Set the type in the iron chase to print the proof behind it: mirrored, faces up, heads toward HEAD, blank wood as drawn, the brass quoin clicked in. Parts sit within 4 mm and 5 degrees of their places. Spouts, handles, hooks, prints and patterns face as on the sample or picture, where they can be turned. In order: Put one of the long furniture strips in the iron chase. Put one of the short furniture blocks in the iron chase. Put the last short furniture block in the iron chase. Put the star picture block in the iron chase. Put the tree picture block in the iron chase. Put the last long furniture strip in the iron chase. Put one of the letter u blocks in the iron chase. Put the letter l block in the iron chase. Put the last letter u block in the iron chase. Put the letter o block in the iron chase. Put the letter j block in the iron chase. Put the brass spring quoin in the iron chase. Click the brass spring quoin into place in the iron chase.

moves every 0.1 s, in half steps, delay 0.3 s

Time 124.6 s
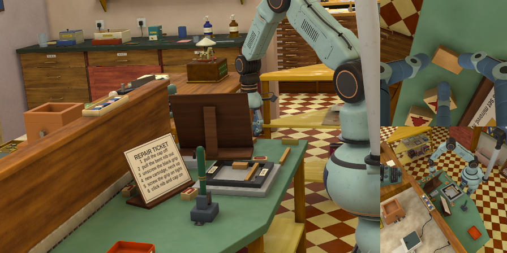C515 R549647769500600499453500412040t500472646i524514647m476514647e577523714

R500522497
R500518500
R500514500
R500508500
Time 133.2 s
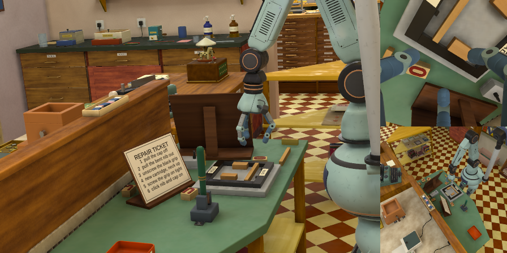C515 R544629689493600502403492522066t500459647i535520646m465520646e590493666

R543498622520454500500
R518502616523444499500
R495506607524436498500
R478510595522434494500
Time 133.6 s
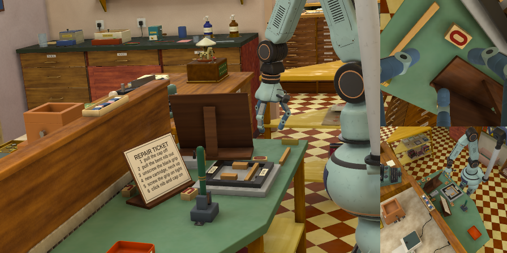C515 R559627713491599507400490502066t500459647i535520646m465520646e596492671

R467514590519432491500
R458518583514432488500
R451520578511434485500
R437526573506434482500
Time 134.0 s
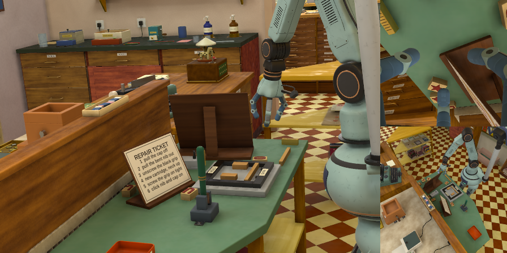C515 R558628739486597518413497451066t500459647i536520646m465520646e591497684

R424532571498434479500
R416540565492440480500
R415544557490446480500
R426544545487454483500
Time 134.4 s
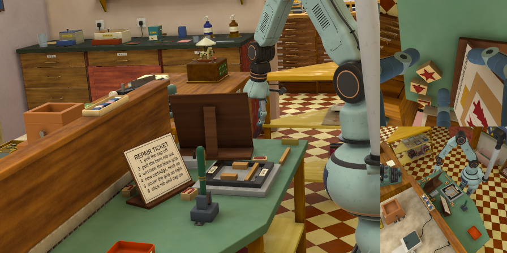C515 R548632754489598517443508418066t500459647i536520646m465520646e584504694

R441538534489466487500
R461530524493478493500
R478522514495488496500
R491510506498494499500
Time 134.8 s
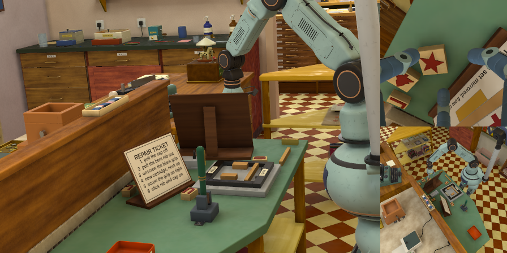C515 R531641766499600505483505402066t500459647i536520646m465520646e570522708

hold
R500500500
hold
R500502500
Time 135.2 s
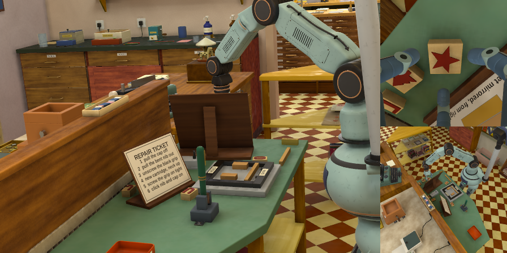C515 R525646770503600501495501400066t500459647i536520646m465520646e565532713

R501510496
R502520494499498502500
R500524497
R500524500
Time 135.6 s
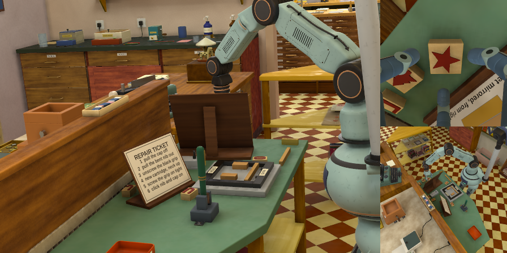C515 R525647769503600501495502400066t500459647i535520646m465520646e565532713

R500520500
R500514500
hold
hold
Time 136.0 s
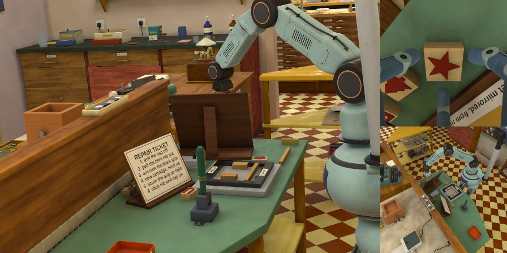C515 R525652769503600501496501400066t500459647i535520646m465520646e564534714

R500500500
hold
Rt500506500i495497500m505497500
Rt500512500i490494500m510494500
Rt500512500i490494500m510494500
Rt500505500m510494500
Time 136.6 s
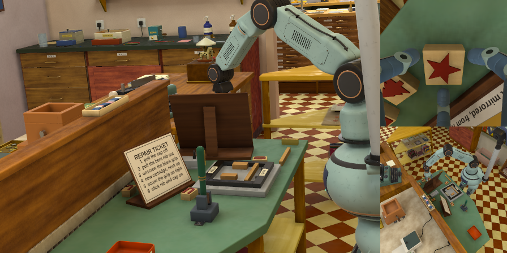C515 R525653769502600501496501400066t500459647i535520646m465520646e564535715

Rt500502499i497497499m501500500
Rt500506497i493493497m503499498
Rt500509496i489491495m506497496
Rt500509497
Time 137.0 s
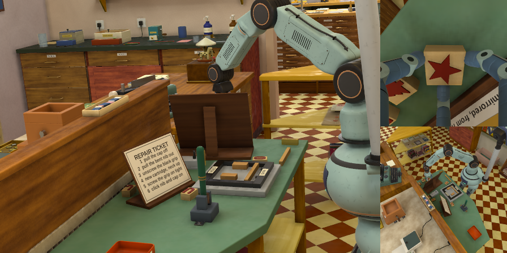C515 R525653769502600501496501400050t500467648i530519647m474515647e564535714

Rm506497498
hold
hold
R500486500
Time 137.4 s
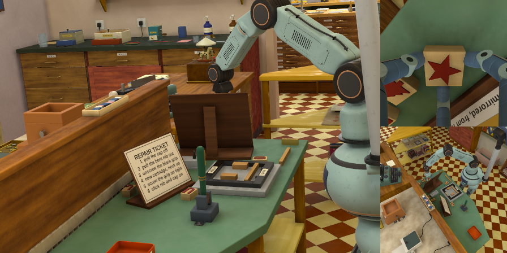C515 R525653769502600501496501400048t500467646i529518646m475514645e564535715

R500470500
R505452496502504501500i491490497
R516440492503510502500
R537436480509526509500
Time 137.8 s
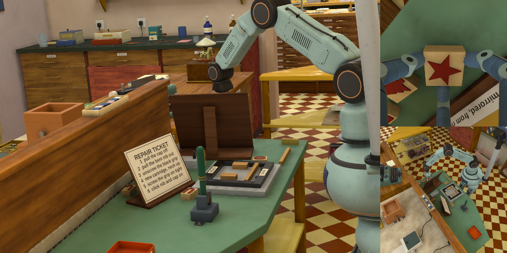C515 R525651769502600501496501400049t500467646i529518646m475514645e564534714

R558440463516542516500
R574450452516552522500
R579462448514558522500
R579470448508562520500
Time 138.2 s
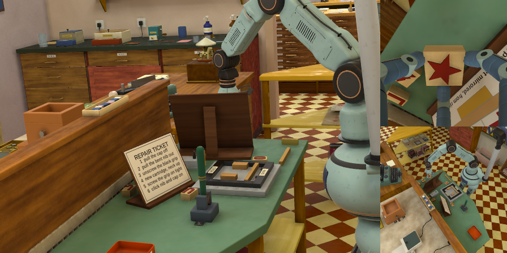C515 R531638766498600506481506402049t500467646i530518646m475514645e570523709

R574476445503562520500
R569482439497562518500i490490496m504498499
R561488433492562514500
R547494428487562511500
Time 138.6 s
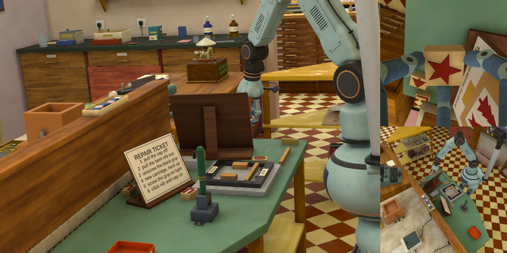C515 R547630755487597519439508421049t500467646i530518646m475514645e583505695

R534498421484562508500
R519502415481562506500
R504506409479562505500
R486510406479562505500
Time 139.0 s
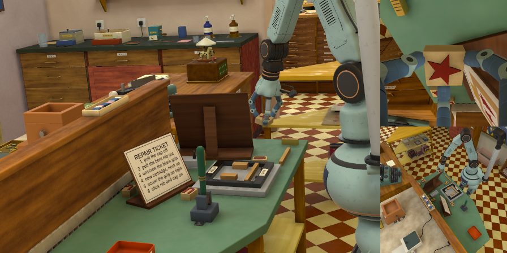C515 R559627740486597521409496458049t500467646i530518646m475515645e592497683

R471512403480562503500
R455514398482560502500
R439516397482558502500
R426518397483554500500
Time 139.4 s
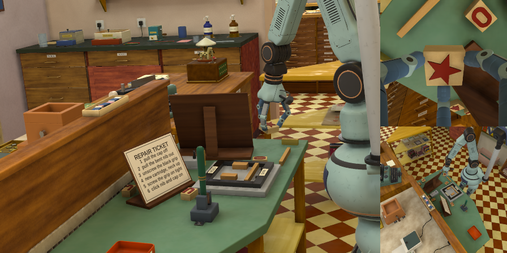C515 R559629719489599513401489506049t500467646i530518646m475515645e594494675

R420520403482550497500
R421522411484546498500
R425524419485540497500
R437524433488532496500
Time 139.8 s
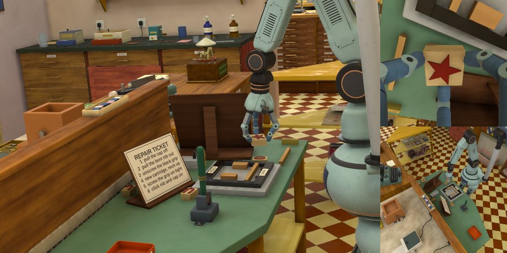C515 R546633697493600505412492548049t500467646i530518646m475515645e588494671

R453524449490526497500i491489495m503499499
R468520465493518500500
R481516479496510499500
R490508490
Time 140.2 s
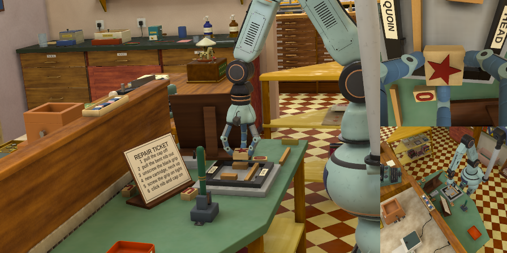C515 R531638680497600497429499571049t500467646i530518646m475515645e576499669

hold
R500500500499500502500
R500500500
hold
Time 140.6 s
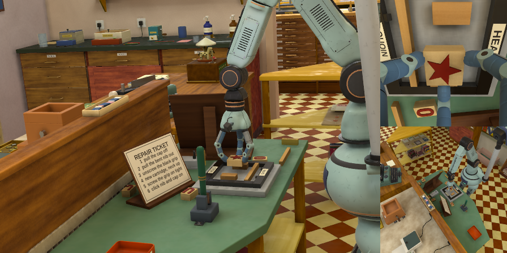C515 R528641676497600495434502575049t500467646i530517646m475515645e571502668

hold
hold
R500504500
R500510500501502498500
R500512500
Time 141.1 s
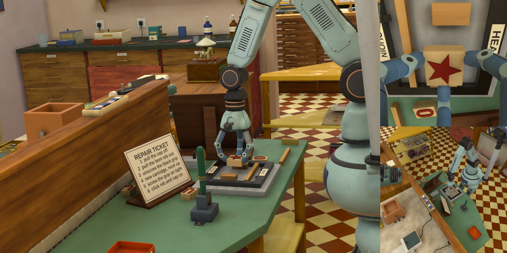C515 R528641676497600494434502575049t500467646i530517646m475515645e571502668

R498510499
R498510499501502498500i491490497m502498500
R500510500
R502508504
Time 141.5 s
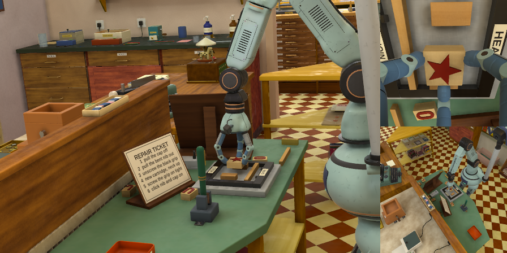C515 R528643676497600495435502576049t500467646i530517646m475515645e569503668

R503506507
R503504510
R503502510
hold
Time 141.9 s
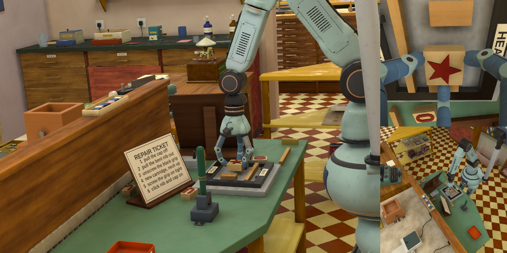C515 R528645677498600495436502577049t500467646i530517646m475515646e568504669

R500500497
R497500490
R494500484
R490500476
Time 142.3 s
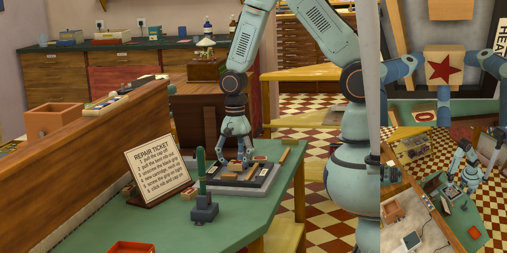C515 R528645678498600495436502577049t500467646i530517646m475515646e567505670

R489502470
R489502470
R491502471
R491502474
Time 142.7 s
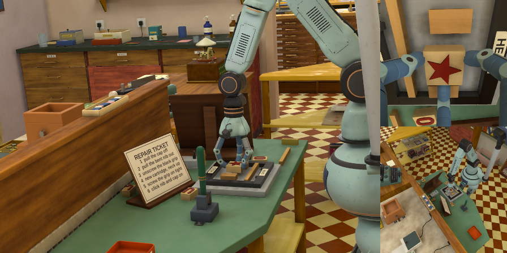C515 R527645674498600496436502577049t500467646i530517646m475515646e567505668

R490504476
R493504483
R497504488
R499502494
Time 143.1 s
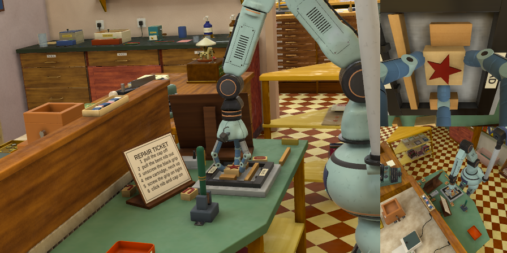C515 R524646667498600496436502577049t500467646i530517646m475515646e565506665

hold
hold
Rt500505499i495495499m501499500
Rt500501500i499500500m501500500
Rt500498500i502501500m498501500
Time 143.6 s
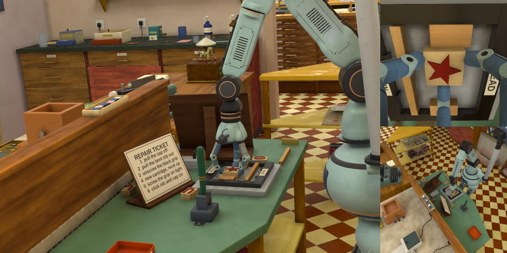C515 R524646666498600495436502577049t500467646i530517646m475515646e564506664

Rt500496500i504501500m496502500
Rt500494500i505502500m491505500
Rt500495500i505502500
Ri501500500m495503500
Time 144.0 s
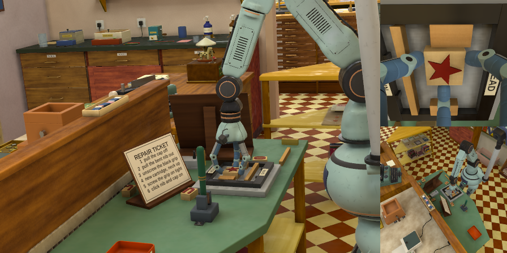C515 R524646666498600495436502577052t500465647i532519646m474515646e564506664

Rt500499500
hold
hold
R500486500t500499500i500501500m499501500
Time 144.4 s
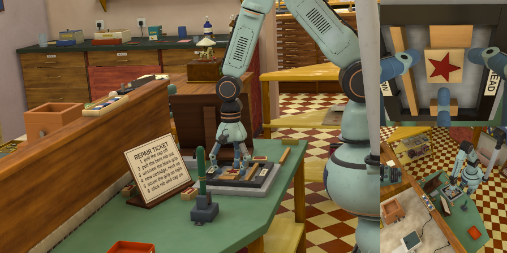C515 R524646666498600495436502577064t500460647i535520646m466520646e564506664

R500470500
R499452504502498501500
R499434512503494502500
R497420532506486509500
R496410554509476514500
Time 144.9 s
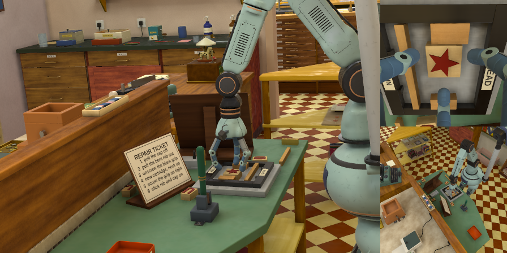C515 R524642666498600496436502576065t500459647i535520646m465520646e567504663

R496408571514468515500
R494408584517462517500
R492410593518460516500
R491414595521460512500
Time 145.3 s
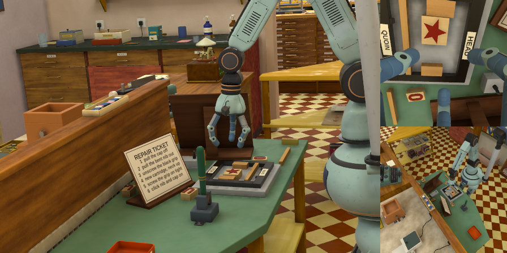C515 R523624675490599500426492567066t500459647i535521646m465521646e582496663

R490416596521458508500
R490420599522458504500
R490428606523460499500
R491438609522460496500
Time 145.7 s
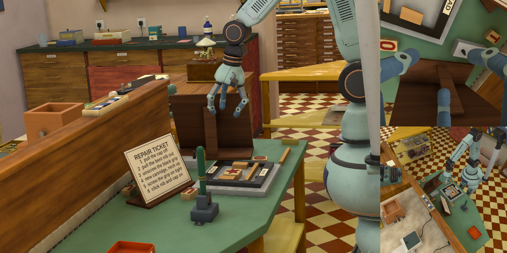C515 R521604695478597509411476539066t500459647i535521646m465521646e598491662

R490460616522458494500
R492484625520456492500
R492516625520456490500
R489544618520456490500
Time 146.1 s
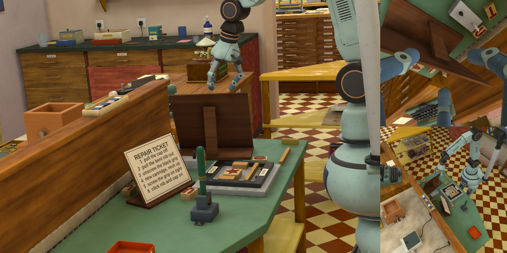C515 R519589718474595516404473505066t500459647i535521646m465521646e600490663

R487570607518452488500
R486588596516450484500
R484600584513448482500
R483604579507450480500
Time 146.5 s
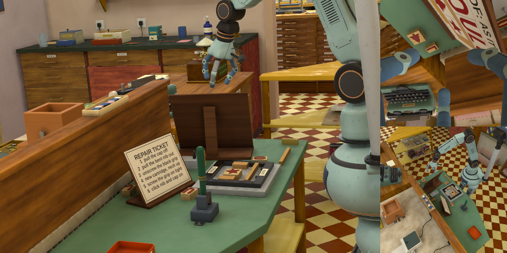C515 R517593745475595521407482469066t500459647i535521646m465521646e590495675

R482608576501450478500
R484608574495450477500
R484606567490452476500
R486598561488458476500
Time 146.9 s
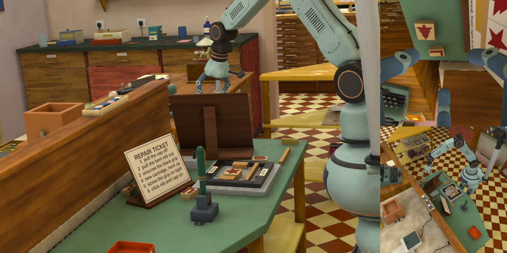C515 R515614764481597518424497435066t500459647i535521646m465521646e577507693

R488584548488466482500
R492566536491474489500
R494544523495484494500
R498530513496490495500
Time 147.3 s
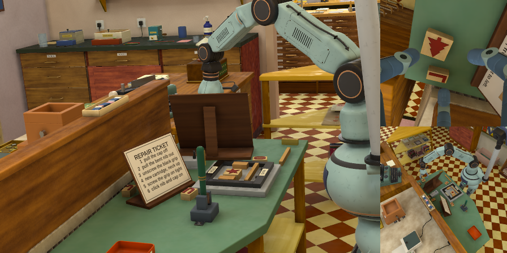C515 R512636778495600505451502413066t500459647i535521646m465521646e564531712

R498514506
R499506502
hold
hold
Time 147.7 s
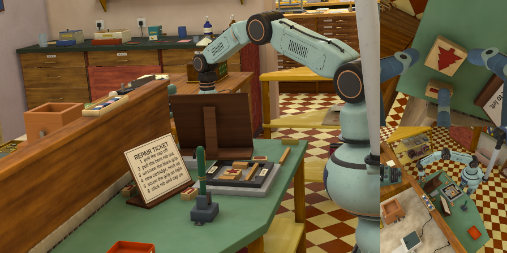C515 R511645782500600500461500408066t500459647i535521646m465521646e560547720

R501510498
R502522497499498502500
R501526498
R500522500
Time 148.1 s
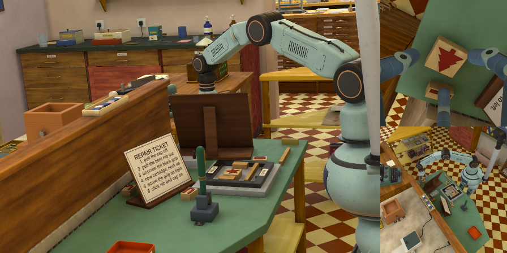C515 R511646782500600500461500408066t500459647i535521646m465521646e560548720

R500520500
R500514500
hold
R500502500
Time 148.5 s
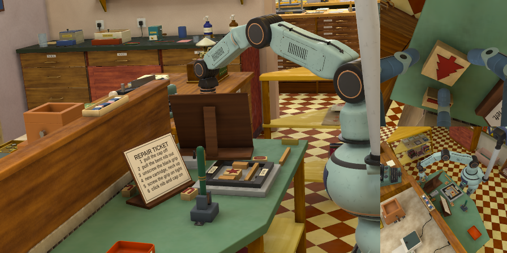C515 R511651782499600499462499407066t500459647i535521646m465521646e560550721

hold
R500500500
Rt500506500i496497500m505497500
Rt500512500i490494500m510494500
Rt500512500m510494500
Rt500510500
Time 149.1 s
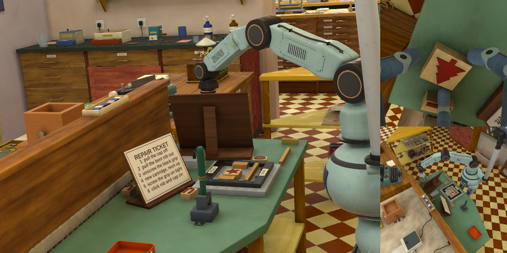C515 R511652782499600499462499407064t500460647i534520646m466520646e560551721

Rt500500499i497499499m503499499
Rt500502498i492496497m508496497
Rt500505497i489494496m512494496
Ri489495496m511495496
hold
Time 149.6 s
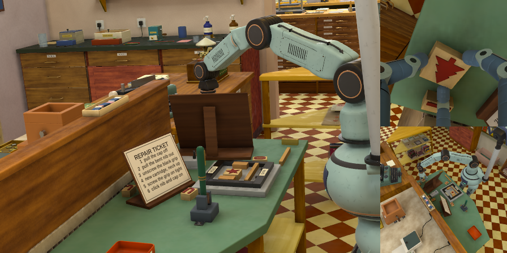C515 R511652782499600499462499408050t500470647i530517647m470517647e560551721

hold
R500486500
R501468498
R505448496502500501500i489497497
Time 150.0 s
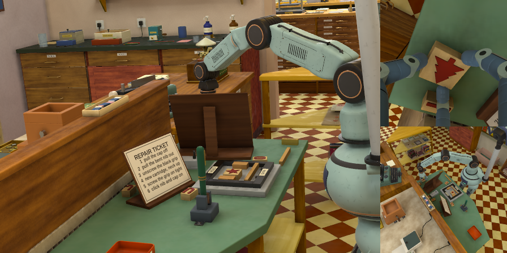C515 R511652782499600499462499408049t500470646i530516646m471516646e560551721

R514434488505500504500
R533424467511500508500
R557420445518502513500
R574426428520502517500
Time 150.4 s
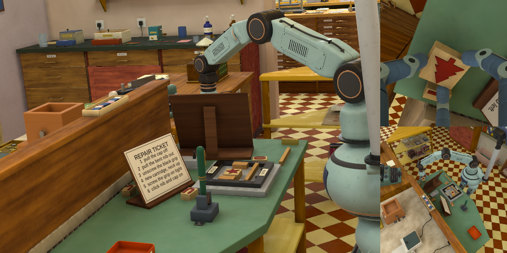C515 R512644781499600501462500407049t500470646i530516646m470516646e561546719

R584434417520502517500
R590442412518502513500
R591450415511500508500
R593454414505500504500
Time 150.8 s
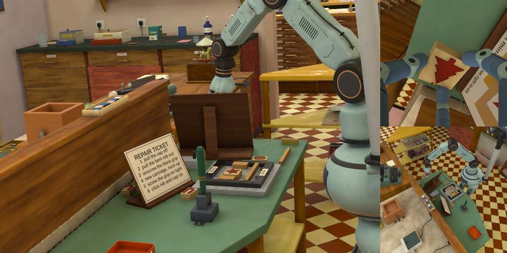C515 R524627769487598515460509409049t500470646i530516646m470516646e572519706

R593458414
R593462412494500495500i490496497m511497497
R590470409489498492500
R574482400487494488500
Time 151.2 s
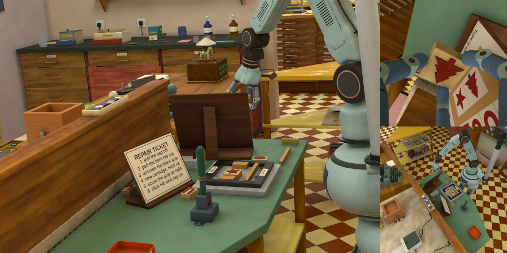C515 R544616751481595524459514410049t500470646i530516646m470516646e589498685

R552494390483492486500
R511512385482492487500
R473528387485492489500t500504499i489496497
R443540395487494491500
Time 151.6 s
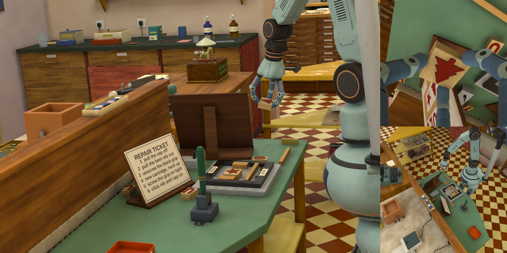C515 R562610729486597517462511408049t500470646i530516646m471516646e603490666

R425546402487498493500
R416554408487500493500
R416560415490502493500
R420564423490502493500m511497497
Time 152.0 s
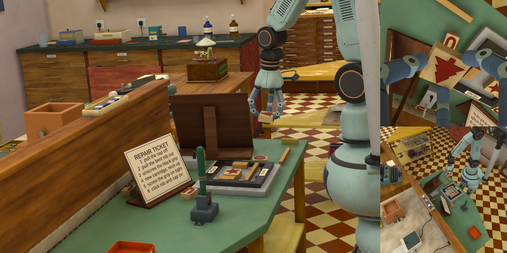C515 R555617705492599508467505406049t500470646i530516646m471516646e605489661

R425564429489500495500
R439558441491500496500
R453550456495502496500
R468538469497500498500
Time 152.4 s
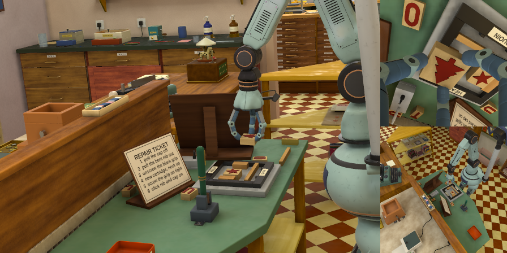C515 R538629687497600502466501406049t500470646i530516646m471516646e588494667

R481526482i489497497
R491512491497500500500
hold
R500500500
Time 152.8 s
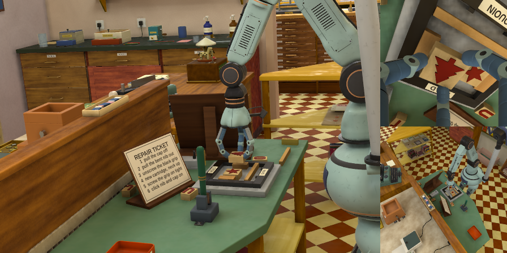C515 R529639679500600499466498406049t500470646i530516646m471516646e573501668

hold
R500502500
R500506500
R502510501
